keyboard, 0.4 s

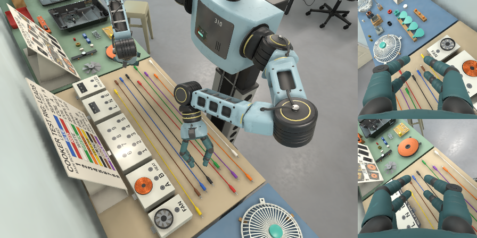R -201 689 847, -16 74 66, 98 22 0, 24, tips 19 -20 131, 19 21 131, -19 21 131, -19 -21 131. L 90 694 357, 18 73 -65, -97 23 -1, 25, tips 19 20 131, 19 -22 132, -19 -22 132, -19 22 132. Base. Camera 912, 3 80 60, 100 -4 0

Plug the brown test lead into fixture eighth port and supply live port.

R> a45 f79 w29 i16 q18 l3 x11 thumb 0 6 -1 index 0 -9 -2 middle 0 -9 -2 ring 0 9 -2 L> d2 f78 s1 k15 q18 j3 x6 thumb 0 -1 0 index 0 1 0 middle 0 1 0 ring 0 -1 0
